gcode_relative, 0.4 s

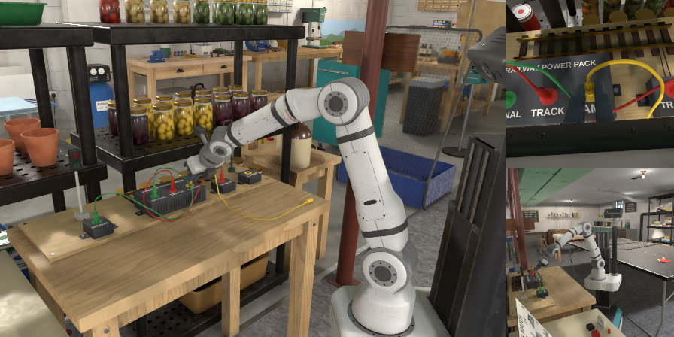R 585 -376 92, 49 -51 -71, -72 -69 0, 11. Base. Camera 406 851 592, -1 -94 -35, -100 0 3

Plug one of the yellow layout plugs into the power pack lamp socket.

G91 G1 X0.3 Y-0.3 Z-10.6 A0.0 B0.0 C0.0 S0.5
